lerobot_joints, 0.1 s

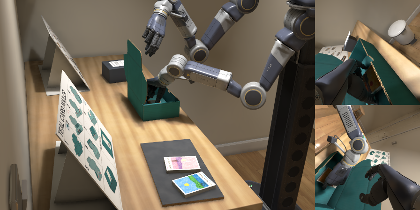R joints 7 44 -10 101 39 -104 -65, 538 -106 1086, 48 -8 -87, 15 99 -1, 47, tips 15 16 125, 24 77 126, 6 78 125, -10 40 66, -21 39 60. L joints -11 31 -24 72 32 -63 -64, 530 -87 859, 37 2 -93, -5 100 0, 62, tips 15 6 125, 15 -99 125, 6 -43 73, -9 -41 64, -22 -40 57. Torso joints 630. Base. Camera 937 1324 1544, -27 -86 -43, -96 28 3
{"right_j1.pos": 6.7, "right_j2.pos": 44.5, "right_j3.pos": -10.1, "right_j4.pos": 100.6, "right_j5.pos": 39.0, "right_j6.pos": -103.8, "right_j7.pos": -65.1, "right_grip.pos": 49, "right_thumb_x.pos": 15.3, "right_thumb_y.pos": 15.6, "right_thumb_z.pos": 124.6, "right_index_x.pos": 23.9, "right_index_y.pos": 77.4, "right_index_z.pos": 125.6, "right_middle_x.pos": 6.4, "right_middle_y.pos": 77.7, "right_middle_z.pos": 125.5, "right_ring_x.pos": -10.2, "right_ring_y.pos": 39.9, "right_ring_z.pos": 66.1, "right_little_x.pos": -21.1, "right_little_y.pos": 38.8, "right_little_z.pos": 59.8, "left_j1.pos": -11.1, "left_j2.pos": 31.3, "left_j3.pos": -23.8, "left_j4.pos": 71.7, "left_j5.pos": 32.2, "left_j6.pos": -62.9, "left_j7.pos": -63.9, "left_grip.pos": 65, "left_thumb_x.pos": 14.8, "left_thumb_y.pos": 6.0, "left_thumb_z.pos": 124.5, "left_index_x.pos": 14.7, "left_index_y.pos": -99.2, "left_index_z.pos": 125.3, "left_middle_x.pos": 6.1, "left_middle_y.pos": -43.4, "left_middle_z.pos": 73.1, "left_ring_x.pos": -9.5, "left_ring_y.pos": -40.5, "left_ring_z.pos": 64.1, "left_little_x.pos": -21.8, "left_little_y.pos": -40.0, "left_little_z.pos": 57.1, "t1.pos": 629.6, "forward.pos": 0.0, "left.pos": 0.0, "turn_left.pos": 0.0}

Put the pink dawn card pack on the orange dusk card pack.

{"right_j1.pos": 6.7, "right_j2.pos": 44.5, "right_j3.pos": -10.1, "right_j4.pos": 100.6, "right_j5.pos": 39.0, "right_j6.pos": -103.8, "right_j7.pos": -65.0, "right_grip.pos": 49, "right_thumb_x.pos": 15.1, "right_thumb_y.pos": 15.1, "right_thumb_z.pos": 124.6, "right_index_x.pos": 23.7, "right_index_y.pos": 78.1, "right_index_z.pos": 125.5, "right_middle_x.pos": 5.9, "right_middle_y.pos": 77.6, "right_middle_z.pos": 125.5, "right_ring_x.pos": -10.4, "right_ring_y.pos": 39.8, "right_ring_z.pos": 65.2, "right_little_x.pos": -20.8, "right_little_y.pos": 38.9, "right_little_z.pos": 60.0, "left_j1.pos": -10.9, "left_j2.pos": 30.8, "left_j3.pos": -23.9, "left_j4.pos": 74.2, "left_j5.pos": 31.4, "left_j6.pos": -63.9, "left_j7.pos": -63.2, "left_grip.pos": 65, "left_thumb_x.pos": 14.9, "left_thumb_y.pos": 6.0, "left_thumb_z.pos": 124.5, "left_index_x.pos": 14.8, "left_index_y.pos": -99.2, "left_index_z.pos": 125.3, "left_middle_x.pos": 6.1, "left_middle_y.pos": -43.6, "left_middle_z.pos": 73.4, "left_ring_x.pos": -9.5, "left_ring_y.pos": -40.6, "left_ring_z.pos": 65.2, "left_little_x.pos": -21.5, "left_little_y.pos": -39.9, "left_little_z.pos": 58.1, "t1.pos": 629.6, "forward.pos": 0.0, "left.pos": -0.1, "turn_left.pos": 0.0}
